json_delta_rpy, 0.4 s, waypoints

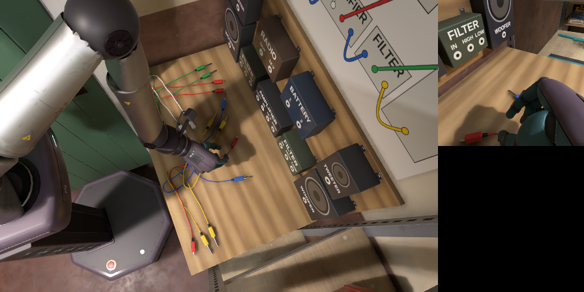R 534 -24 71, 62 16 -77, 25 -97 1, 9, tips 15 30 124, 15 64 125, 7 43 73, -9 40 65, -21 39 59. Base. Camera 404 -233 892, 15 27 -95, 92 -38 4

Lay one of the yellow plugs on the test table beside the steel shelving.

{"arm": {"position": {"x": -9.6, "y": 78.6, "z": 7.1}, "rotation": {"roll": 0.3, "pitch": -0.2, "yaw": 23.5}, "grip": 0.12, "thumb": {"thumb_x": -0.2, "thumb_y": -2.1, "thumb_z": 0.4}, "index": {"index_x": -0.3, "index_y": 1.5, "index_z": 0.3}, "middle": {"middle_x": 0.0, "middle_y": 0.9, "middle_z": 1.6}, "ring": {"ring_x": 0.0, "ring_y": 0.1, "ring_z": 0.4}, "little": {"little_x": 0.1, "little_y": 0.1, "little_z": 0.5}}, "base": {"forward": 0.0, "left": 0.1, "turn_left": 0.0}}
